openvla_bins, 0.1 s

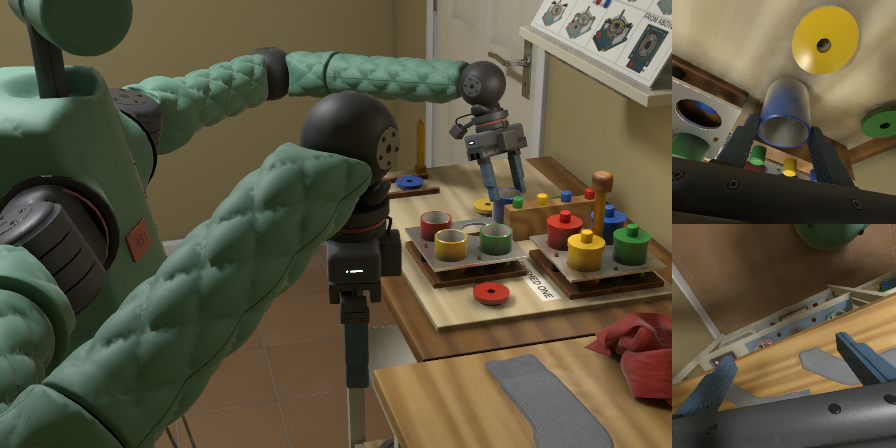R 19 114 888, 3 91 42, -1 -42 91, 110. L 326 -63 1717, 24 97 8, 84 -25 48, 55. Base. Camera 1603, -4 -91 -42

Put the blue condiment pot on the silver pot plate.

128 128 128 128 128 128 255 117 117 124 128 128 128 112 128 128 128
